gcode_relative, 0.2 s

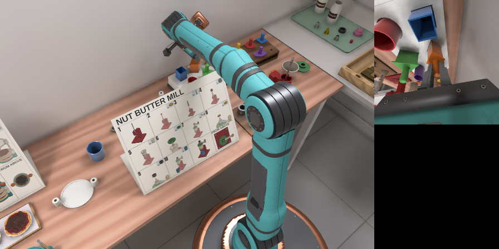R 679 -295 129, -6 -44 -90, 99 -14 0, 14. Base. Camera -11 463 1006, 42 -43 -80, -72 -70 0

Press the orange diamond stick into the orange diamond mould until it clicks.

G91 G1 X0.5 Y0.9 Z2.2 A0.0 B0.0 C0.0 S9.5
